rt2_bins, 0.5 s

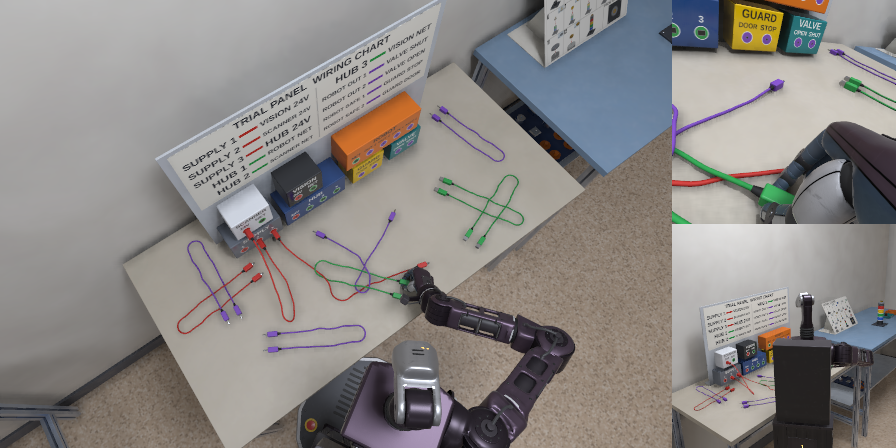R 399 77 17, -8 43 -90, 98 18 0, 3, tips 13 28 104, 13 49 105, 6 37 55, -8 34 49, -18 33 44. Base. Camera -6 95 1322, 34 17 -92, 42 -91 -1

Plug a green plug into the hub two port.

0 139 133 139 128 128 190 254 128 126 128 128 130 129 128 129 129 128 129 128 128 128 128 128 128 128
